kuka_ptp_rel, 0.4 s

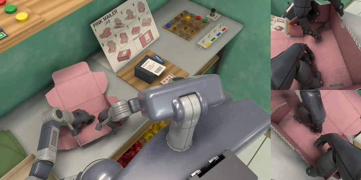R joints 17 60 -86 104 32 -92 73, 422 14 41, -11 -2 -99, 98 13 -12, 70, tips 15 4 124, 24 88 125, 6 88 125, -10 40 66, -21 39 60. L joints 41 60 -81 76 89 -66 -56, 509 98 -1, 1 -1 -100, -14 99 -1, 25, tips 16 -19 107, 16 -75 108, 6 -43 74, -10 -40 66, -22 -39 60. Torso joints 549. Base. Camera -184 289 1117, 52 -36 -78, -58 -81 -1

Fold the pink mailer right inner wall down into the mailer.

R: PTP_REL {A1 -2.76, A2 2.44, A3 6.40, A4 -10.74, A5 12.36, A6 -0.70, A7 -8.42}
R: GRIP(66.6)
R: SET_thumb({thumb_x -0.2, thumb_y 1.2, thumb_z 0.8})
L: PTP_REL {A1 -0.01, A2 -0.04, A3 -0.01, A4 -0.07, A5 0.00, A6 0.03, A7 -0.07}
L: GRIP(29.2)
